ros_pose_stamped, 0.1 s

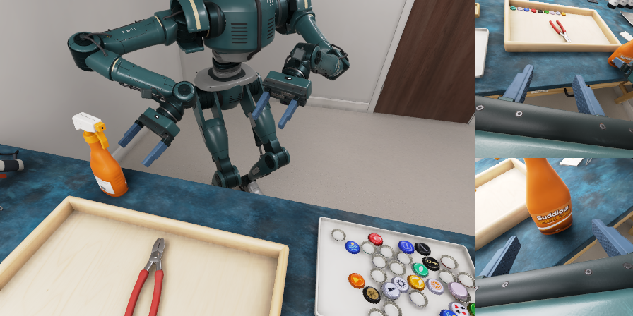R 355 -516 196, 26 -85 -46, -96 -29 -1, 110. L 531 -217 301, 39 -80 -45, -90 -44 1, 60. Camera 973 -559 643, -66 38 -64, 50 87 0
right_pose: {position: {x: 0.3546, y: -0.5156, z: 0.1962}, orientation: {x: 0.685, y: -0.511, z: 0.418, w: 0.308}}
right_gripper: {position: 0.1097}
left_pose: {position: {x: 0.5314, y: -0.2170, z: 0.3008}, orientation: {x: 0.724, y: -0.446, z: 0.445, w: 0.280}}
left_gripper: {position: 0.0600}

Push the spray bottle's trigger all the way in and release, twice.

right_pose: {position: {x: 0.3523, y: -0.5056, z: 0.1982}, orientation: {x: 0.684, y: -0.512, z: 0.418, w: 0.309}}
left_pose: {position: {x: 0.5313, y: -0.2169, z: 0.3009}, orientation: {x: 0.724, y: -0.446, z: 0.445, w: 0.280}}
